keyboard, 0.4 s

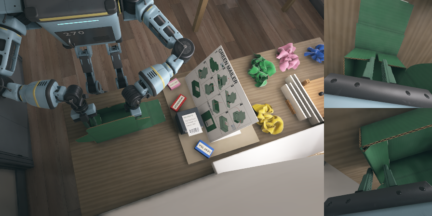R -290 1021 285, 23 86 -44, 94 -9 31, 28. L -77 1017 358, 0 100 -5, 32 -5 -95, 20. Base. Camera 1095, 6 93 36, 100 -7 0

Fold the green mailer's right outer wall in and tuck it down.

R> f7 k1 j1 x1
